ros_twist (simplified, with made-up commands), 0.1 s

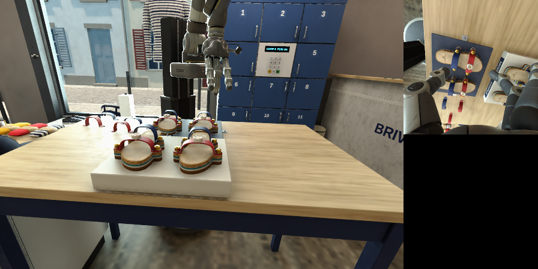R 441 -256 197, 2 -2 -100, 78 -62 3, 90, tips 0 -60 176, 30 124 157, 0 53 178, -30 125 157. Base. Camera 932 -823 284, -65 67 -36, 71 70 3

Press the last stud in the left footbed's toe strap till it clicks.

twist: {linear: {x: 0.037, y: -0.032, z: -0.042}, angular: {x: -0.06, y: -0.05, z: -0.12}}
gripper: {position: 0.081}
thumb: {thumb_x: 0.000, thumb_y: -0.064, thumb_z: 0.000}
index: {index_x: 0.000, index_y: -0.010, index_z: 0.010}
middle: {middle_x: 0.000, middle_y: -0.052, middle_z: 0.000}
ring: {ring_x: 0.000, ring_y: 0.000, ring_z: 0.000}
cmd_vel: {linear: {x: 0.000, y: 0.000}, angular: {z: 0.00}}
